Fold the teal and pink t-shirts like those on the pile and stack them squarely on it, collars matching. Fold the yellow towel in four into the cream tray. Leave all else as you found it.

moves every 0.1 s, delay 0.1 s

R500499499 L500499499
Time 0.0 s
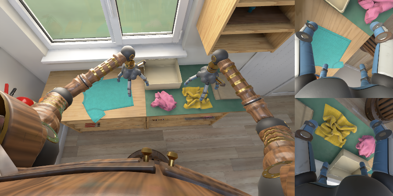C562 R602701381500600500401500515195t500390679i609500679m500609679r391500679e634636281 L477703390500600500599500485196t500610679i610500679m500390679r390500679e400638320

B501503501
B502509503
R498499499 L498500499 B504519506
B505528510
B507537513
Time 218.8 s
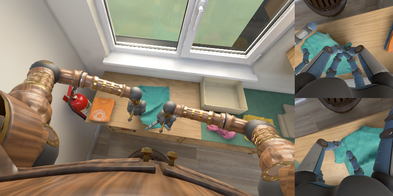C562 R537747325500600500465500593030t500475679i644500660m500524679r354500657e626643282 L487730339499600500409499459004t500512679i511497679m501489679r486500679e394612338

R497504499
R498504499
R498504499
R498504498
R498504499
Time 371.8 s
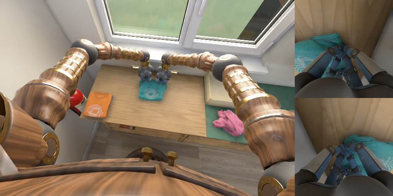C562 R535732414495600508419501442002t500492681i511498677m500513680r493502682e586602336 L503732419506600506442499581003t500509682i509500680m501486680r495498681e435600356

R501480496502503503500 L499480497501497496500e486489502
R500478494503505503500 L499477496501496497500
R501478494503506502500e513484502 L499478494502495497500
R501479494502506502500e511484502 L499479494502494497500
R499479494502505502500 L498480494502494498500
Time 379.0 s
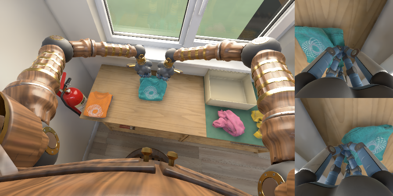C562 R534712409491598519409499458002t500492681i511498677m500513680r493502682e604584336 L502712414514598515428500569003t500509682i509500680m501486681r495498681e413595353

Le499531487
Le500530486
Le502530486
L501499499e504530485
Le506529485
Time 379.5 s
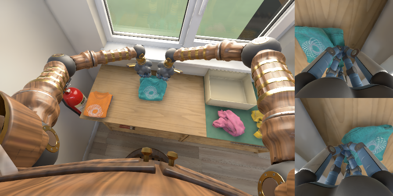C562 R534711409491598519409499458002t500492681i511498677m500513680r493502682e604584336 L501712414515598515428500569003t500509682i509500680m501486681r495498681e410611345

Le508528485
L501499498501500500500e509527485
Le510526486
Le513525486
Le515524486
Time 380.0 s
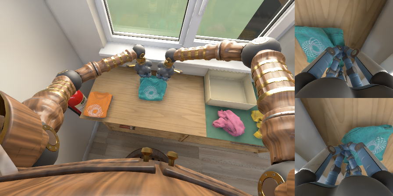C562 R534712409491598519409499458002t500492681i511498677m500513680r493502682e604584336 L502712414515598515428500569003t500509682i509500680m501486681r495498681e413629334

Le516522487
L501500499e517521487
Le518520488
Le518518488
Le519517488
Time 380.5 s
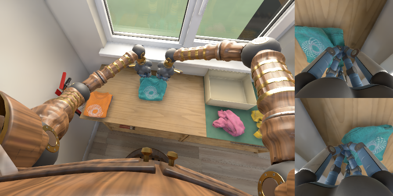C562 R534712409491598519409499458002t500492681i511498677m500513680r493502682e604584336 L502712414515598515428501569003t500509682i509500680m501486681r495498681e419639327

Le519515489
Le520514490
L500499499e520512491
Le520511491
Le519510492
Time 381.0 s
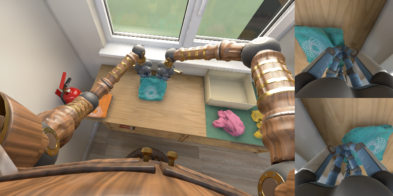C562 R534712409491598519409499458002t500492681i511498677m500513680r493502682e604584336 L502712415515598515428501569003t500509682i509500680m501486681r495498681e430650318

Le519508493
Le519507493
Le519506494
Le519506495
Le518505495
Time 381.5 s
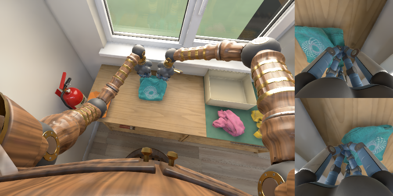C562 R534712409491598519409499458002t500492681i511498677m500513680r493502682e604584336 L501712415515598515428500569003t500509682i509500680m501486681r495498681e438654314

Le518503496
Le517502496
Le517502497
Le517502497
Le516501498
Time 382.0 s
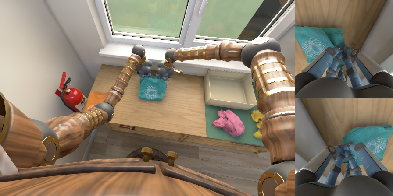C562 R534712409491598519409499458002t500492681i511498677m500513680r493502682e604584336 L501712415515598515428500569003t500509682i509500680m501486681r495498681e447658309

Le516500498
R500497497500501500500 L499497497500499500500
R499492494501503500500 L499492494500497500500e506502497
R499486490501505501500e504490501 L498487490500495499500
R498482485500507502500e507486500 L497483485500493498500
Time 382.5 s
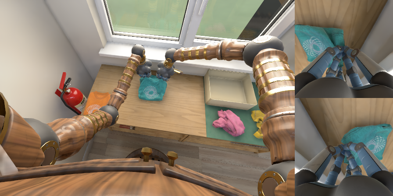C562 R534710408491598520408499461002t500492681i511498677m500513680r493502682e605582336 L501710413515598516426501567003t500509682i509500680m501486681r495498681e453659306

R497480482500508502500 L495480483500491498500
R497479479501509503500 L496479480499491498500
R497479478500510503500 L496480478499490497500
R497481477500510503500 L496482477499490497500
R496484475500510503500e511491496 L496484475499490497500
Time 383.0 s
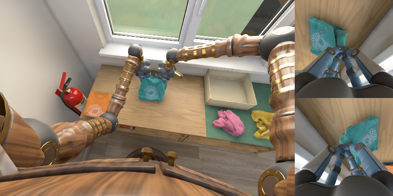C562 R532699398490597523403495477002t500492681i511498677m500513680r493502682e612573335 L499699403517597518415505553003t500509682i509500680m501486681r495497681e453664298

R496485473499510503500 L496484474499490498500
R495485472499509503500 L496485473498491498500
R495486471499509503500 L496486471498491497500
R495489470499509503500 L495489470498491497500
R495492470500510502500e508503495 L495493470498491498500
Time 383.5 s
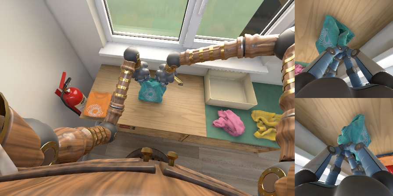C562 R530690382488596524401488498002t500492681i511498677m500513680r493502682e621569330 L496690387519596520407511534003t500509682i509500680m502486681r495497681e452669284

R495496470500509502500e506504496 L495496471498491498500
R495499470499509503500e507507495 L495499470498491498500
R495501469499509503500 L495501469498491498500
R494501469499509502500 L495501469499491498500
R495501469499509502500 L494501469499491498500
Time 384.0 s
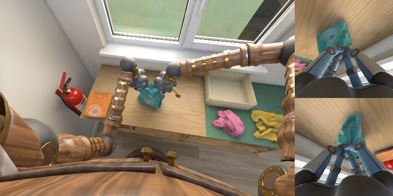C562 R527690366488596526403484516002t500492681i511498677m500513680r493502682e626575327 L494690371519596521403516517003t500509682i509500680m502486680r495497681e450673269

R495501469499509502500 L494501470498491498500
R495502469500509502500e503516495 L495502470498491498500
R494504470500508502500 L495504471499492498500
R495506471500508502500 L495506471499492498500
R495509471500508502500 L495509471499492498500
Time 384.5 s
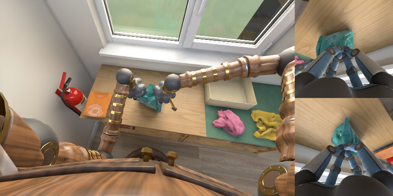C562 R525691351488596527407480530002t500492681i511498677m500513680r493502682e628582325 L491691356519595522402520502003t500509682i509500680m502486680r495497681e449674255

R495512472500508502500 L495513472499492498500
R495515472500508502500e498525493 L495515472499492498500
R495517472500508502500 L495516473499492498500
R495517474500508502500 L495517474500492498500
R495517474500508502500 L496517475500492498500
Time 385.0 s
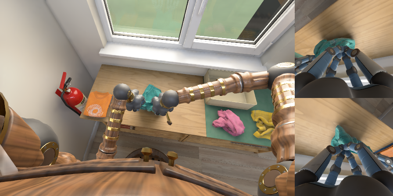C562 R522700335489595529414476546002t500492681i511498677m500513680r493502682e628600319 L488700340520595524404524484003t500509682i509500680m502486680r495497681e447672230

R495517475501509502500 L496517475500492498500
R496518476502509502500 L496518475501491498500
R496519476502508501500 L495519476501491498500
R496520477502508501500e493528487 L495520477501491498500
R496521478502509502500e493527485 L496522478502491497500
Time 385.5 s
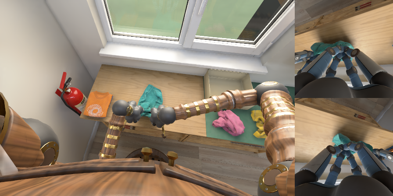C562 R520711323491594534424472558002t500492681i511498677m500513680r493502682e626617311 L486711328519594529409528469003t500509682i509500680m502486680r495497681e445665209

R496522479502509502500e494528483 L496522478502491497500
R496523479503510502500e493529481 L496522479502491497500
R496522480503510502500 L497522481502490497500
R497520482503509502500 L497521483502490497500
R498518486503508502500 L497518485502492498500e497487480
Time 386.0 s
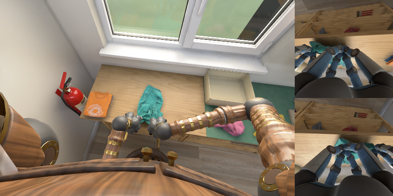C562 R519723313494592540437466570002t500492681i511498677m500513680r493502682e622633301 L485723318519592535418534454003t500509682i509500680m502486680r495497681e446656192

R498515489502506502500 L498514489502494498500
R498510493501504501500 L499510493502496498500
L499504496
hold
hold
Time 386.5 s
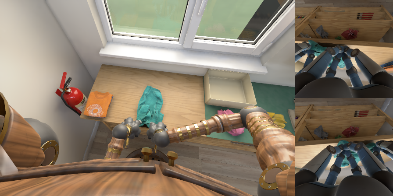C562 R518728310495591542442463573002t500492681i511498677m500513680r493502682e620637297 L484728315519590539422538450003t500509682i509500680m502486680r495497681e445653188

hold
hold
hold
R499500499 L498500500
hold
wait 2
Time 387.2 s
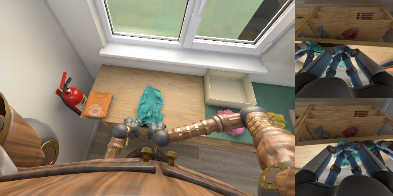C562 R518728310495591542442463573002t500492681i511498677m500513680r493502682e620637297 L484728315519590538422537450003t500509682i509500680m502486680r495497681e445653188

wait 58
R500501499t500528480i469502477m500463472r543498469 L500501499t500469479i463500471m498540471r540503471
R500503499t500512490i484502488m500479484r524498484 L500503499t500484487i480500483m498523483r522503484
R499503499t500492496i505502498m500502495r496498494 L499503499t500506495i506500496m498498495r493503495
R499502499t500488497i516502502m500514499r480498498 L499503499t500516498i522500502m498485499r479502498
R500501499t500484500i518503504m500517501r476498499 Lt500515500i519500501m497484501r479501499
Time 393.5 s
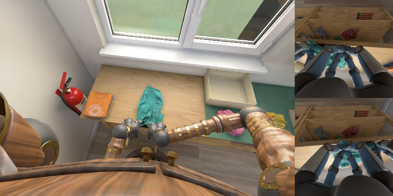C562 R518729310495591542442463573008t500487678i513498675m500514677r491501680e620638297 L484729315519590539422537450008t500513679i512500677m502486677r492499679e445653188

Rr482499500 Lt500512500i513500501m499488502r484501501
Ri505500501m500505501r493500499 Li503500499
Rt500498500 Lm500499500
Ri499500500m500499500
Lr499500500
hold
R499499499 L499498499
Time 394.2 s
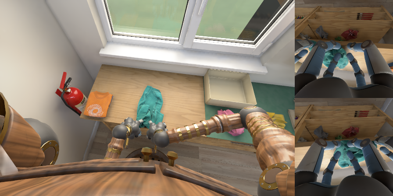C562 R518729310495591542442463573036t500473679i528500679m500528678r472500678e620638297 L484730315519590538422537450037t500528679i528500679m500472679r473500679e445653188

R500493498 L499493498499501501500
R500486497499499500500 L498487497
R501481496499498499500 L497481497499502501500
R502478496498496498500 L496478497499503502500
R504480498497493498500 L495480499498506502500
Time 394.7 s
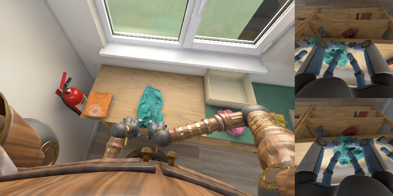C562 R519723308494591540440465572036t500473679i528500679m500528678r472500678e621636298 L483723314518591537420535451037t500528679i528500679m500472679r472500679e444653188

R506483500497489497500 L495484502498509503500
R507486504496486496500 L494487507498511504500
R508488508496484496500e507466525 L493489512498511504500
R510490510496483496500 L493490515498512504500
R512491512496483496500 L492491517498512504500
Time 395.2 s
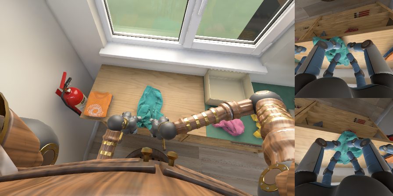C562 R523715310491594533422473557036t500473679i528500679m500528678r472500678e626623307 L480715318518594530410528466037t500528679i528500679m500472679r472500679e440657195

R512492513495483496500 L492493518499512504500
R513493513495483495500 L492494519499512505500
R513495513496483495500 L492494520498512505500
R512496513496483496500 L493494520498512504500
R512496512496483497500e497459518 L494494518499513504500
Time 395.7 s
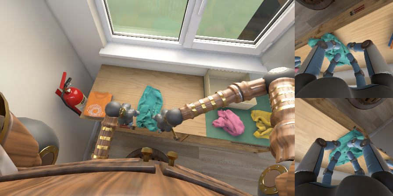C562 R530711317491597522406484529036t500473679i528500679m500528678r472500678e628601319 L476711328516596523403520487037t500528679i528500679m500472679r472500679e438665211

R512497510496483497500 L493495517500513504500
R512497509497483497500 L493495517500512503500
R512497508497483497500e501473507 L494495517500512503500
R512498509497482498500e504481501 L494495517501513503500
R512498509497482498500e505485499 L494496517501513503500
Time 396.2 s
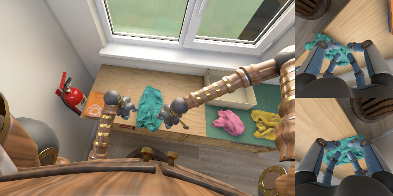C562 R537710323491599512400491497036t500473679i528500679m500528678r472500678e627582326 L472709338515597519402513512037t500528679i528500679m500472679r472500679e439670226

R513498509497483497500e505487499 L494496518500512504500
R512499508497483497500e505489499 L495497518500512504500
R511499508497484498500e505492498 L495497517501512503500
R510499507498486498500e506495497 L495497515501511502500
R508499504498489498500e504497498 L496497512500508502500
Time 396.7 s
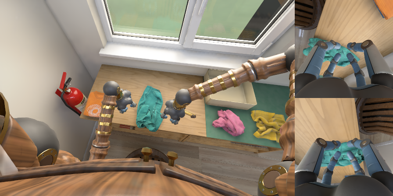C562 R543710327492600504406494466036t500473679i528500679m500528678r472500678e630575325 L469707348514598516407507535037t500528679i528500679m500472679r472500679e441673238

R506499503498492499500e501498499 L497499508500506502500
R503499501499495499500e500499500 L498499504
hold
hold
hold
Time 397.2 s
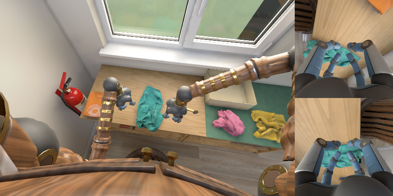C562 R546709329493600501410495456036t500473679i528500679m500528678r472500678e631575324 L468707351513598515409505542037t500528679i528500679m500472679r472500679e442673243

hold
hold
Le494500503
hold
L500500499e491500504
Le490500504
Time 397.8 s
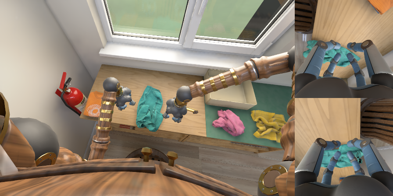C562 R546709329494600501410495456036t500473679i528500679m500528678r472500678e631575324 L468707351513598515409505542037t500528679i528500679m500472679r472500679e441673244

hold
Le493500503
Le490499504
Le491499504
Le492499504
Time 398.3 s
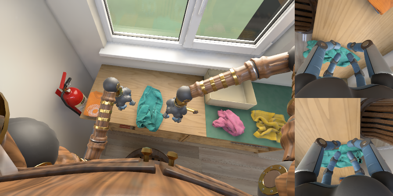C562 R546709329494600501410495456036t500473679i528500679m500528678r472500678e631575324 L468707351513598515409505542037t500528679i528500679m500472679r472500679e435673245

Le492500504
Le491500504
Le491499504
Le490498504
Le489498505
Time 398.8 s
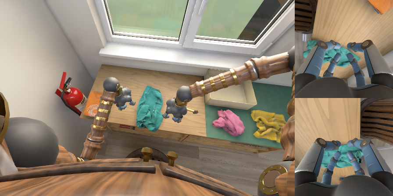C562 R546709329494600501410495456036t500473679i528500679m500528678r472500678e631575324 L468707351513598515409505542037t500528679i528500679m500472679r472500679e428672247

Le489499505
Le489499505
Le488498505
Le486497506
Le485497507
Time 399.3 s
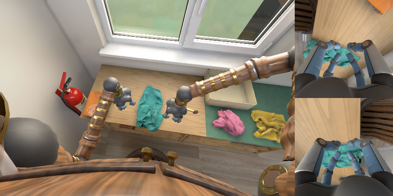C562 R546709329494600501410495456036t500473679i528500679m500528678r472500678e631575324 L468707351513598515409505542037t500528679i528500679m500472679r472500679e422671248

Le484496507
Le484495508
Le482495508
Le481494509
Le480493510
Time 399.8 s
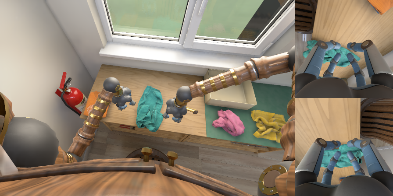C562 R546710329494600501410495456036t500473679i528500679m500528678r472500678e631575324 L468707351513598515409505542037t500528679i528500679m500472679r472500679e412668252

Le479492511
Le478491513
Le477490514
Le477489514
Le477488515
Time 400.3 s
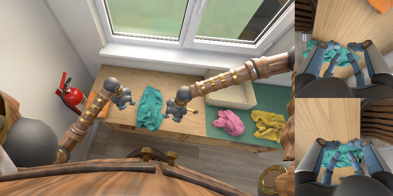C562 R546709329494600501410495456036t500473679i528500679m500528678r472500678e631575324 L468707351513598515409505542037t500528679i528500679m500472679r472500679e400663259

Le477486516
Le477485517
Le477484519
Le478483519
Le479482520
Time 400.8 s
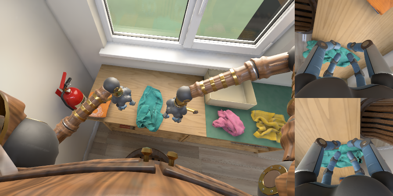C562 R546709329494600501410495456036t500473679i528500679m500528678r472500678e632575324 L468707351513598515409505542037t500528679i528500679m500472679r472500679e384653270

Le480481521
Le481480522
Le482478522
Le483477523
Le484477524
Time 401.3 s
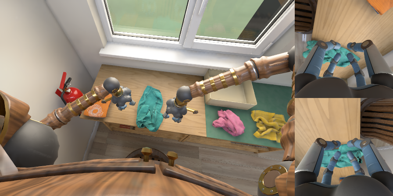C562 R546710329494600501410495456036t500473679i528500679m500528678r472500678e632575324 L468707351513598516409505542037t500528679i528500679m500472679r472500679e374642281

Le485477524
Le487476524
Le488474525
Le490473526
Le492474525
